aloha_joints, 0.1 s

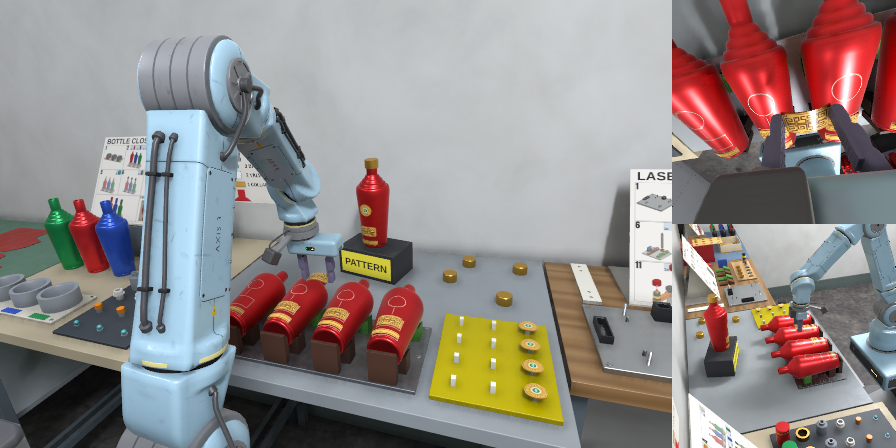R joints 5 14 10 116 -20 55 -3, 481 26 132, 6 -2 -100, -4 -100 1, 45. Torso joints 375. Base. Camera -189 -294 500, 88 33 -34, 32 -94 -8
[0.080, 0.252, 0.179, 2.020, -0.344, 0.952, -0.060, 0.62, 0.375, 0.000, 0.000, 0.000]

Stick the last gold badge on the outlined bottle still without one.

[-0.043, 0.238, 0.212, 2.043, -0.354, 0.934, 0.112, 0.49, 0.375, 0.000, 0.000, 0.000]
